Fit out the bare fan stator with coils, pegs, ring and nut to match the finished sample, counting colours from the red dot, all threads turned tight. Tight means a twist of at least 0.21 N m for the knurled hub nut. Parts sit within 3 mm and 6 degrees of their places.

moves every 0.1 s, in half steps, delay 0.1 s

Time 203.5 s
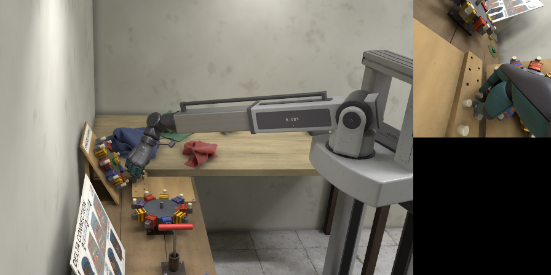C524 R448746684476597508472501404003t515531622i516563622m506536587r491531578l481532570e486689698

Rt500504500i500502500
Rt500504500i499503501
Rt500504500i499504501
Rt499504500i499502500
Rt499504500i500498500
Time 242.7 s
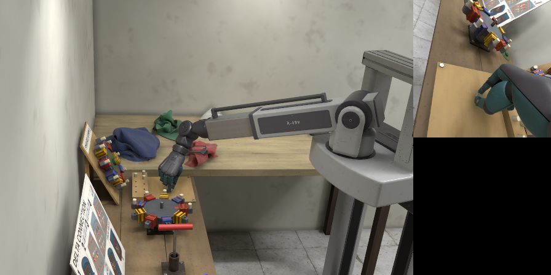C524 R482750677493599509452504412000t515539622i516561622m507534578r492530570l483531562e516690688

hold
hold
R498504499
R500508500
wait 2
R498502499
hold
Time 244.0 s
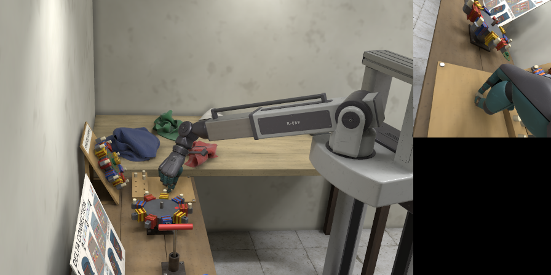C524 R482751677493599509452504412000t515538623i516562622m507534578r492530571l482531562e516690688

Rt500499500i500501500l500500501
Rt500497500i499503501l500500501
Rt500492500i499507501m500500503r500500502l500500502
Rt500488500i499509501m500501506r500500504l500501506
Rt501489499i500508500m499502507r500500505
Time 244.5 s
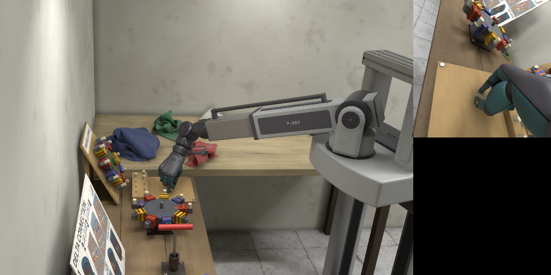C524 R482751677493599509452504412003t515533623i515567623m507534579r492530571l482531563e516691688

Rt500499499i501500500m499501503r499500504l500501506
Rt500500499i500498500m499501503r499501503l500501502
Rt500498500i500501500l500501502
Ri499502500m500501502r500501501l500501502
Ri500501500m500500502
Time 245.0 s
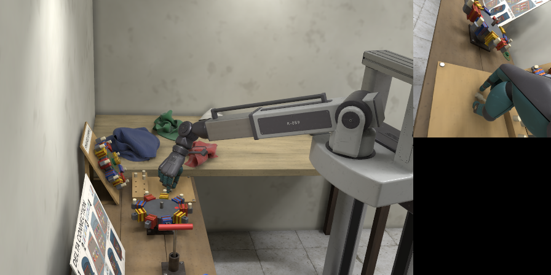C524 R482751677493599509452504412013t515525622i515572623m506536585r491531577l482532569e516691688

Rt500498500m500500502
hold
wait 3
R498484499498502499500t500502500i500496500
R498470499498506499500t500501500i500497500
R498476499497516497500t501506499i501493499m500499497r500499498l501500499
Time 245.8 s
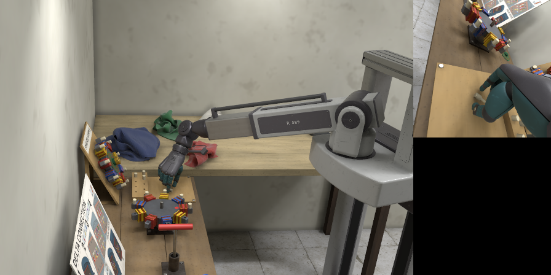C524 R482748677493599508451504413013t515525622i515568623m506536587r491531578l481532570e516688688

R498490499497526495500t500501500i500499500m501500500r500500501l501500501
R497496500495534493500i500499500r500500501
R498496499494538492500t500503499i500496499m500500499r500500499l501500500
R498496499494538492500t500500501i500501500m499500500r500500499l500500501
R498496499492538494500t500501500i500499500
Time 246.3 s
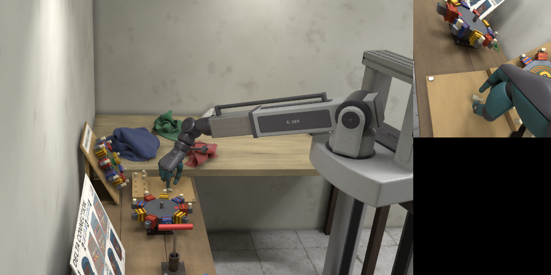C524 R482746677501600504428504431006t515528621i516564622m506536586r491531578l482532570e519686686

R498496499494538495500t500503500i500498500m500499498r500499497l501500498
R500496500494540495500t500504499m501498496r500499496l501499497
R500496500493538496500t500500501i500502500m500501501r500500501l500501501
R500498500491538498500t500498501r500501502
R501498498491538498500l500501502
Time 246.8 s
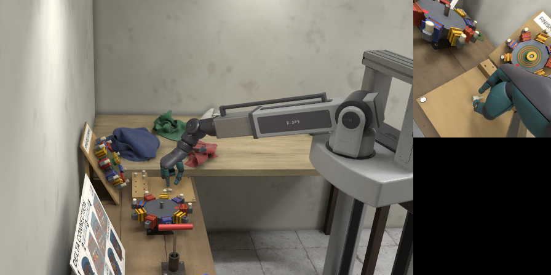C524 R483745677505600496408503460007t515529622i516565623m506536586r492531578l482532570e524685683

R501498498493538496500l501500501
R501496498491538498500
R501496498491538498500
R503498500490538499500
R501498498490538499500
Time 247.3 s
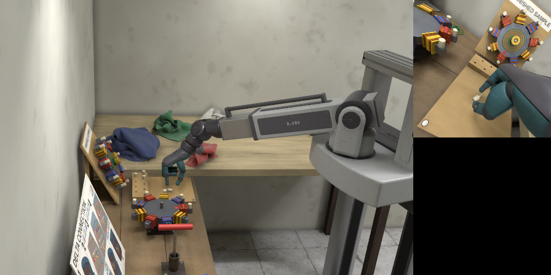C524 R483744677504599485400503494009t515528622i516567623m506537587r492532578l482532570e529685679

R503498497492538501500
R503498497492538501500
R504498498492538501500
R504500498493538502500
R505502497492538504500
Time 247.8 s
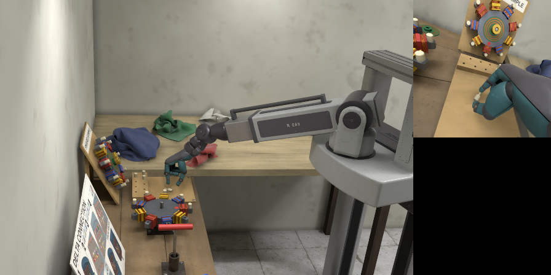C524 R484744676496597477404503528009t515528622i516567623m506537587r492532578l482532570e534685673

R504502495492538504500
R503500497492538504500
R503502497493538505500
R505504497492538506500
R505504497492538506500
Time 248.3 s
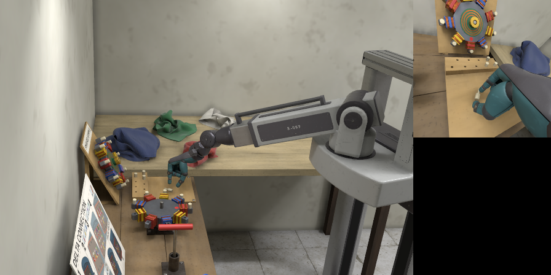C524 R485744676483595474419503559009t515528622i516567623m506537587r492532578l482532570e538687666

R503504497495538506500
R503504497495540506500
R503504497494540508500
R501506496494538508500
R501506496496538507500
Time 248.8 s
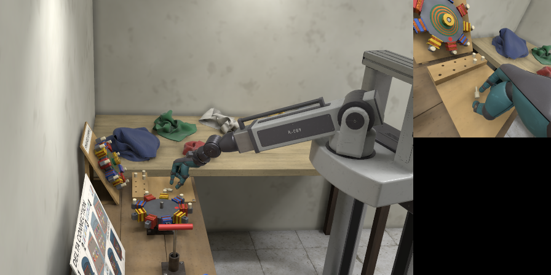C524 R486745675469592477445502583009t515528622i516567623m506537587r492532578l482532570e540689658

R503504497496540507500
R501504498497540510500
R500506497497540510500
R501506496498540509500
R501506496498540509500
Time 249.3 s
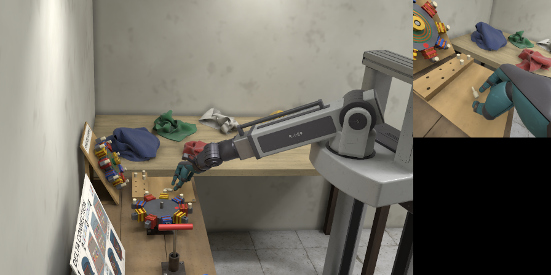C524 R486746675455589489477501597009t515528622i516567623m506537587r492532578l482532570e539691649

R500506497499538510500
R500506497499538510500
R500504494501538508500
R500506494501540508500
R498506496501540508500
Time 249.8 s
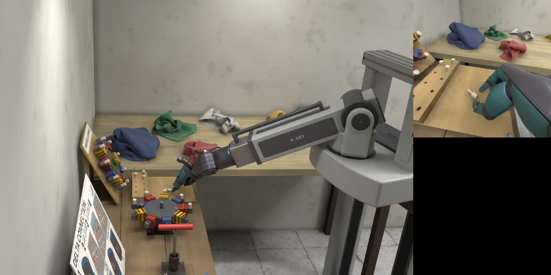C524 R486747675446584507512500599009t515528622i516567623m506537587r492532578l482532570e534695641

R498506496501538508500
R498506496504534508500
R498506496503530505500
R498504496502522504500
R498502499502516504500
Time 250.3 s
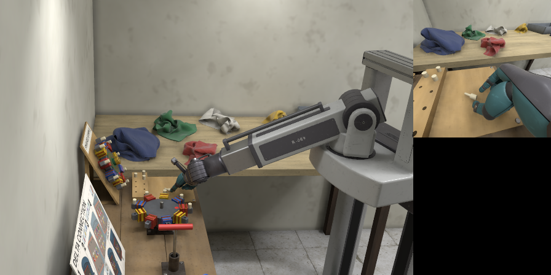C524 R486748675445580524540500592009t515528622i516567623m506537587r492532578l482532570e527698634

hold
hold
hold
R495506503498498499500
R489510507500496497500
R485514508
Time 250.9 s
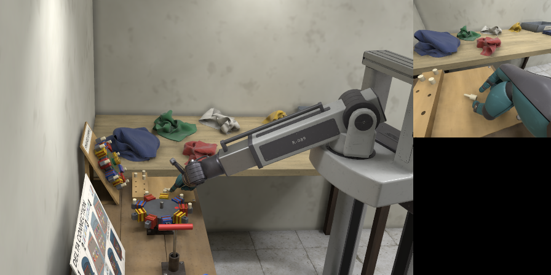C524 R486749676445579526542500591009t515528622i516567623m506537587r492532578l482532570e525699635

R484516507500498500500
R485514506
R489510504
R493506502
hold
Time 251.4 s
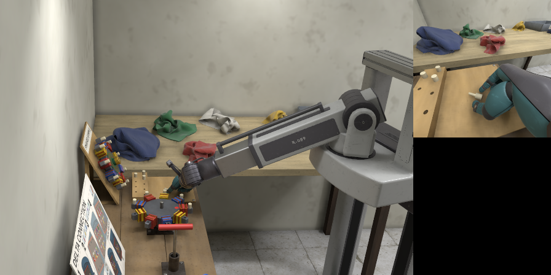C524 R483751677445579525541500591008t516529622i516567623m506537587r492532578l482532570e523702636

Rt498499500
hold
Rt498501500i500498500
Rt498504500i500495499
hold
Rt498504500
Rt498505500i500501500
Ri500503501
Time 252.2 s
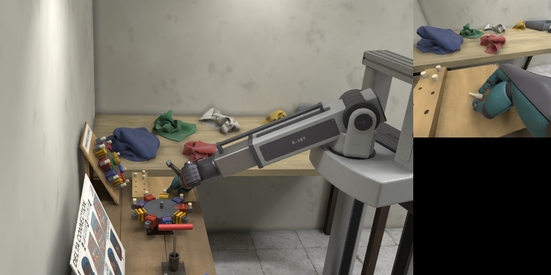C524 R482751677444579525541500591003t517531622i516562622m506537587r492532578l482532570e523702636

Rt498505500
Rt498505499i500501500
Rt498506500i500498500
Ri500497500
Rt498505500i499500500
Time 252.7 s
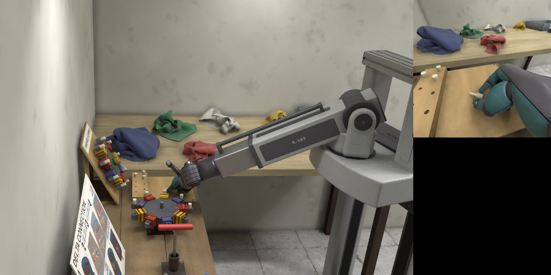C524 R482752677444579525541500591000t518536622i516563622m506537587r492532578l482532570e523702636

Rt497506499i500498500
Rt497506499i501496499
Rt497501499i500499500
Rt498505497i501495499m500499498r500499498l500500499
Rt498506497m501498496r500499496l501500497
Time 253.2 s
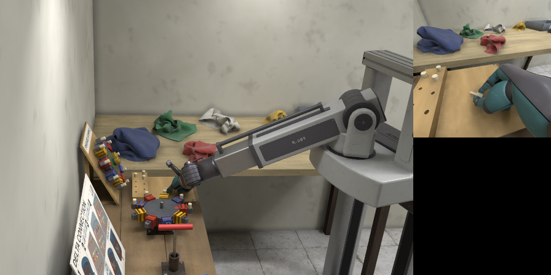C524 R482751677444579525541500591000t518538623i516563622m506537587r492532578l482532570e522702636

Rl501499496
Rm500498496r500499496l501499496
Rm500498496r500499496l501499496
Rm500499496r500499496
Rm500499496r500499496l501500498
hold
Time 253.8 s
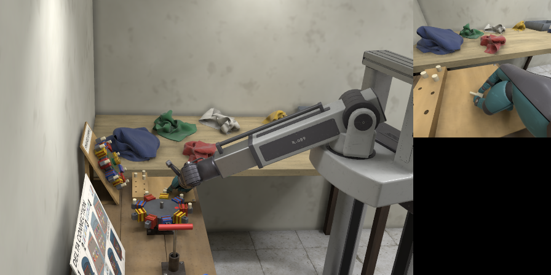C524 R482752677444579525541500591000t518538622i516562622m507533579r492530571l483531563e522702636

Rm500500498r500500497l501501499
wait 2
R500498500
R500496500
R498490499t499504498i500496499
R498484499t501504499l500500501
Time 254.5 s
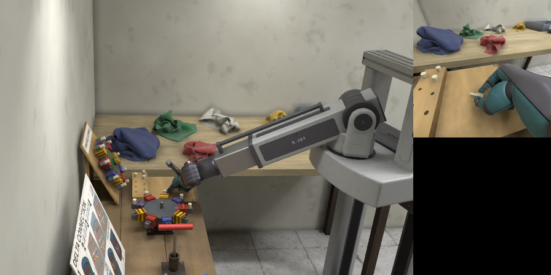C524 R482751677445579525541500591000t516539622i516562622m507534577r492530570l483531562e523701636

R498480499m500500501
R498482499
R498488499
hold
hold
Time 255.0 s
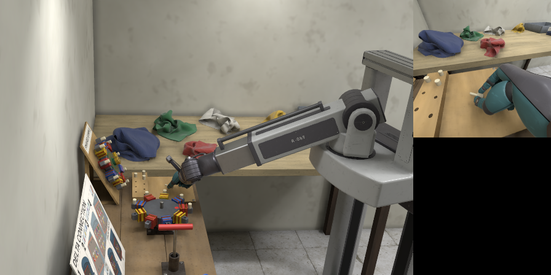C524 R482747677445579525541500591000t517539622i516562622m507534578r492530570l483531562e523698636

hold
R497494500500498497500
R496488499496494492500
R490486497494488485500
R487488494492484478500
R481490492491482474500
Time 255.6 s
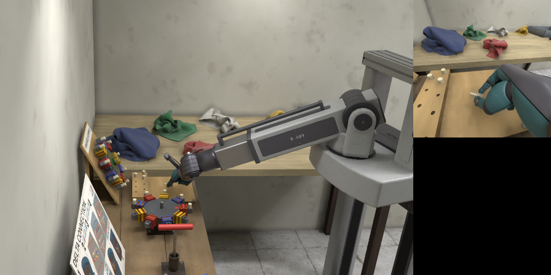C524 R481745676451585518534499594000t517539622i516562622m507534578r492530570l483531562e521693638

R479490490490480471500
R479490490492478469500
R479492490493478471500
R478492489495478469500
R479492488496478468500
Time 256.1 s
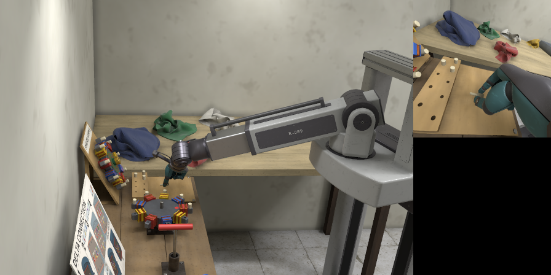C524 R477743673474597504515500599000t517539622i516562622m507534578r492530570l483531562e512686640

R478492486496480468500
R476494488497480469500
R476494488499478470500
R478496486500478469500
R478496486501478467500
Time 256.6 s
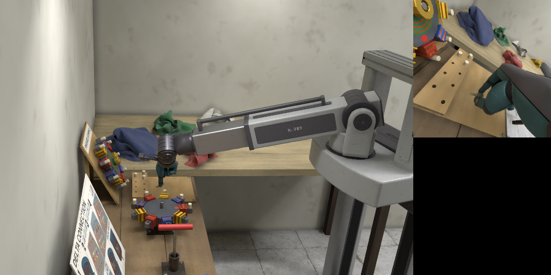C524 R472741670503600500496500600000t517539622i516562622m507534578r492530570l483531562e499683640

R476496485503478469500
R476496485505478470500
R478496486505480470500
R479498485506480468500
R477498483507478470500
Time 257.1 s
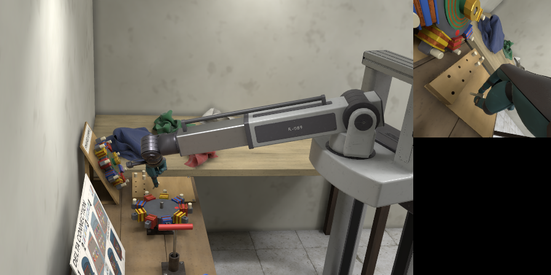C524 R468740667531595506477501597000t517539622i516562622m507534578r492530570l483531562e486684635

R477498483509478471500
R480498483509480471500
R480500483512478471500
R479500482513478472500
R479502482513478472500
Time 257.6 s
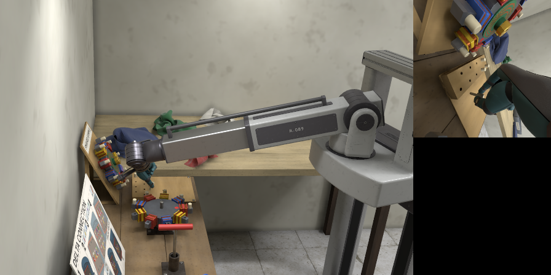C524 R463739663552582523459500591000t517539622i516562622m507534578r492530570l483531562e475688627

R479502482513478472500
R480502483515478473500
R482502485516480475500
R484504484517482477500
R488508487514484480500
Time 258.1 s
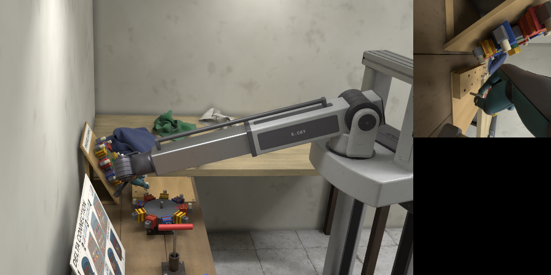C524 R458739659563564544443501582000t517539622i516562622m507534578r492530570l483531562e468695617

R492512491509490486500
R495514496505494494500
R497510500
hold
hold
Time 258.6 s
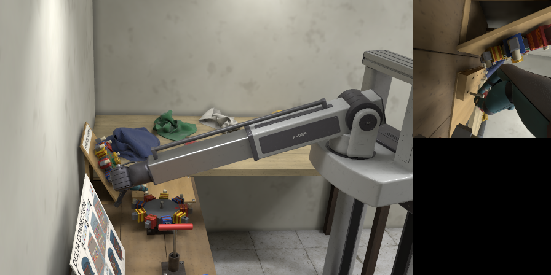C524 R457741659564558550438500579000t517539622i516562622m507534578r492530570l483531562e467700615

hold
R497504497500496497500
R497506495500490497500
R497508495t501506498
Rm500500499
R497506500
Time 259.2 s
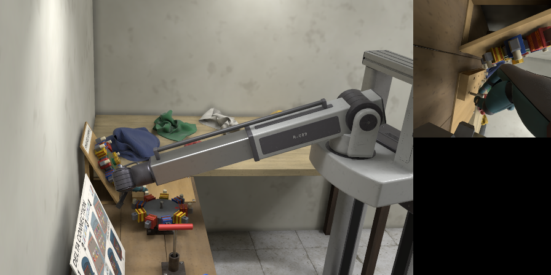C524 R457742658562558553435501576000t517539622i516562622m507534578r492530570l483531562e469700614

R499506504t501505498
R498506506
R498506506
R497508503
R497508503
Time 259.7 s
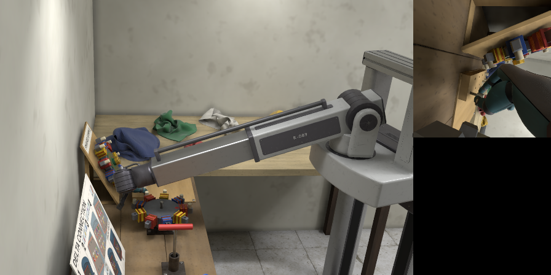C524 R457742658561558554434500575000t517540622i516562622m507534577r492530570l483531562e470701614

hold
Rt498502500i500498500
Rt498501500
hold
Rt499503499i500497499
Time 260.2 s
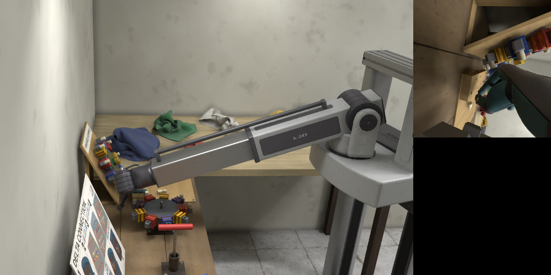C524 R457743658561558554434500575000t516543621i516558621m506534577r492530570l483531562e470702614

Rt499504499
R497500503498502499500
R500490506492502506500t499499500i500501500m500500502r499500501l501500502
R504478508486502514500t499490501i499506501m500501503r499501503l500501506
R508472512480498520500t499485501i499510502m500500507r499502505l500501505
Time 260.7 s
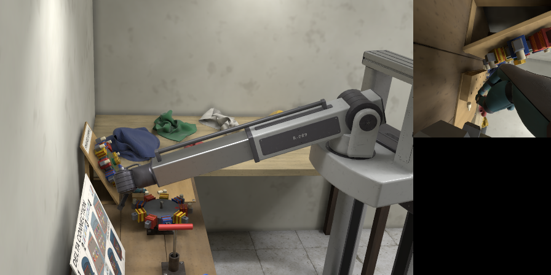C524 R458742659559562552433500575000t516543621i516557621m506534577r492530571l483531563e472698616

R512472513479492522500t499486501m500501507r500501503l500501505
R515474513478486523500i499505501m500501506r500501503
R515482513475482523500m500502504r500500502
R515486513476478522500t500499500l500501502
R515488513476476519500r500500501l500501502
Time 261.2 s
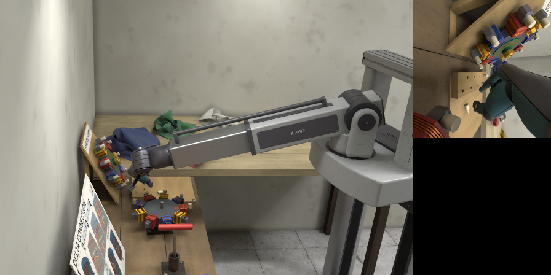C524 R460737662539582542426501567008t515528622i515567623m506536586r491532577l482532568e489685625

R515492513477474518500
R514494512476472516500
R514496512477470515500l500500501
R512498513480470512500
R511502512479468509500
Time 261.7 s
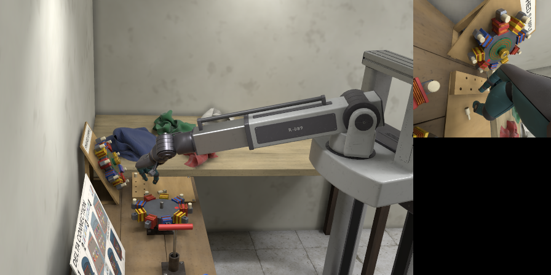C524 R463735664517593531411501546009t515528622i515567623m506536587r491532578l482532570e506679638

R511502512478468508500
R511502512479466506500
R509502511482466506500
R508504509483466504500
R508504509486464501500
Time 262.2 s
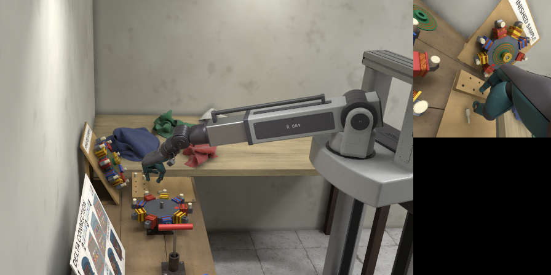C524 R466736667504598517401501517009t515528622i515567623m506536587r491532578l481532570e515678653

R507504511486462501500
R505504510487462500500
R506504508487462500500
R505506507488462498500
R505506507491462498500
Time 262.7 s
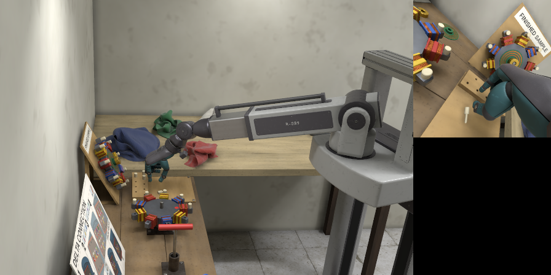C524 R468737669500600506401501483009t515528622i515567623m506536587r491532578l481532570e516679667

R503506505493462496500
R505506507494462498500
R503506505496460499500
R505508504498460499500
R505508504498462499500
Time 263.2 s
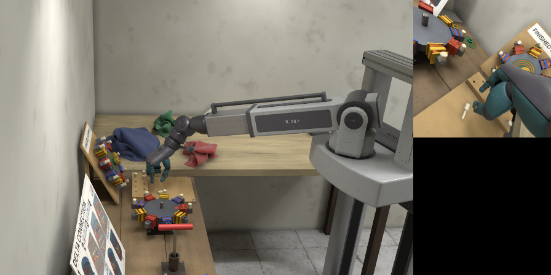C524 R469739670500600501414501450009t515528622i515567623m506536587r491532578l481532570e512681678

R505506504498462499500
R503506505500460500500
R502506504501460498500
R503506503501462498500
R502506501500462500500
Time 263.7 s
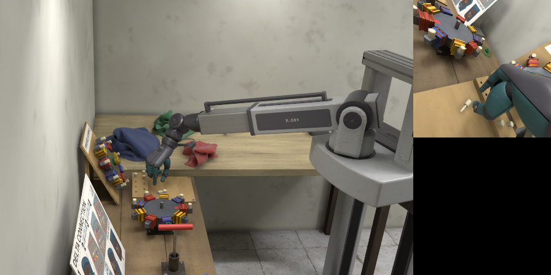C524 R471740671500600501437501423009t515528622i515567623m506536587r491532578l481532570e506683685

R502508501500462500500
R503508503500460497500
R503506503500460497500
R500506503500462500500
R502506501500462500500
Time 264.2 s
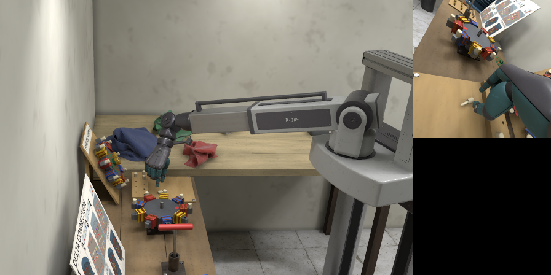C524 R472742672500600500468501405009t515528622i515567623m506536587r491532578l481532570e497685689

R502506501500462500500
R500506500500460500500
R500506500501460498500
R500504500501462498500
R502504501501462498500
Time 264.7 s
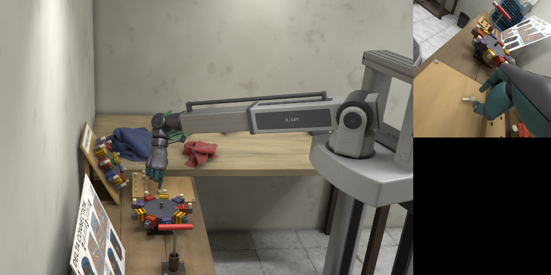C524 R472744673500600501503501400009t515528622i515567623m506536587r491532578l481532570e488686690

R500506500498462499500
R498506499498462499500
R498504499500460500500
R498504499501460498500
R498504499501464498500
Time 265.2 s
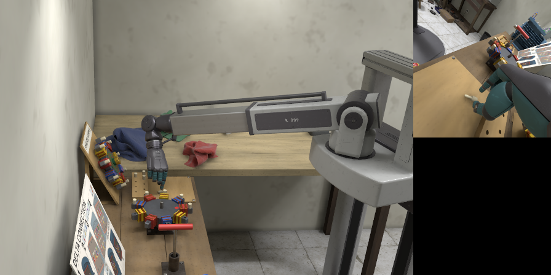C524 R472745673500600500538500407009t515528622i515567623m506536587r491532578l481532570e479688688

R498502499500478500500
hold
hold
R497508497501498498500
R495516496501496498500
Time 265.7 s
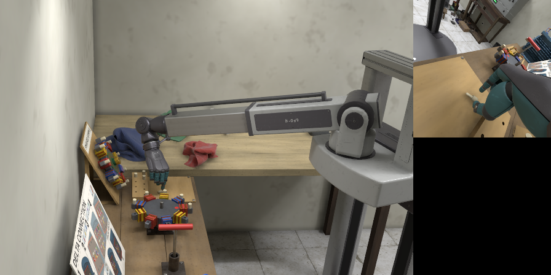C524 R472745673500600500550500413009t515528622i515567623m506536587r491532578l481532570e477688686

R498524496501496498500
R500524497
R500520500
R500514500
hold
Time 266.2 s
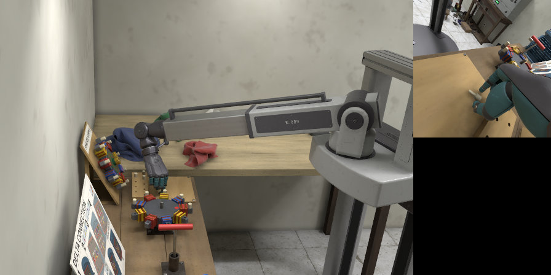C524 R472751673501600500552500415009t515528622i515567623m506536587r491532578l481532570e476693686

R498502499
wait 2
Rt500502500i500498500
Rt500505500i501494499
hold
Rt500505500
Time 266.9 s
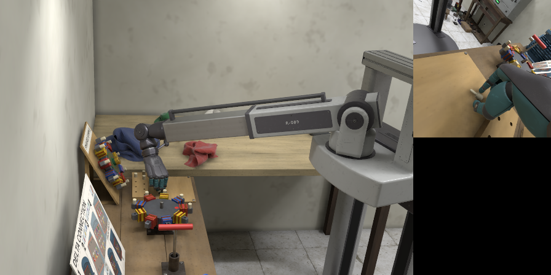C524 R472751673501600500552500414003t515531622i516562622m506536587r491532578l481532570e476693686

Rt500504500i500501500
Rt500504500i500503501
Rt500504500
Rt500504500
Rt500504500i500498500
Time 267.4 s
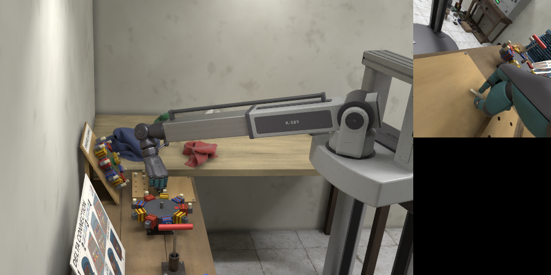C524 R472751673501600500552500414000t515537622i516564623m506536587r491532578l481532570e476693686

Rt500504500i500496499
Rt500505500i500495499
Rt500502499i500499500
Rt500506497i500496499m500499497r500499497l501500498
Rm500498496r500499496l502499496
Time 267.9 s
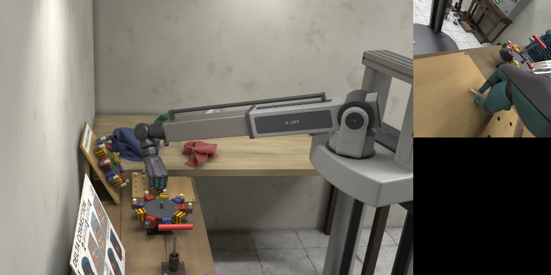C524 R472751673501600500552500414000t515538622i516563622m506536587r491532578l482532570e476693686

Ri501495499m500498496r500499496
Rm500498496r500499496l501499496
Rm500498496r500499496l501500497
Rm500498496r500499496l501500497
Rm500499496r500499496
hold
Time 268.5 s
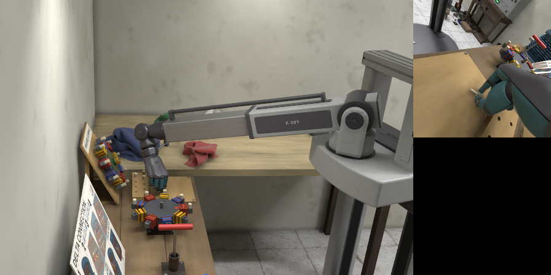C524 R472751673501600500552500414000t515539622i516562622m506534580r492530571l483531563e476693686

Rm500499497r500500497
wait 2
R498498499
R498496499500502500500
R500494500500516500500
R500496500500530500500
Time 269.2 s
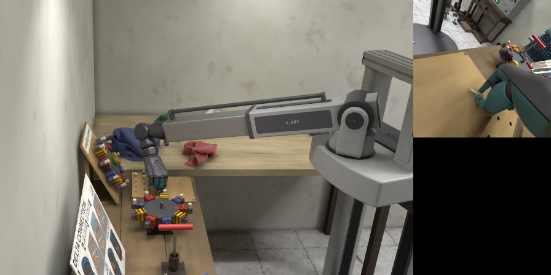C524 R472751673501600500548500412000t515539622i516562622m506533578r492530570l483531562e477693686

R502498501500538500500
R502500501500538500500
R503500503500538500500
R505500504502538501500
R505500504502540501500
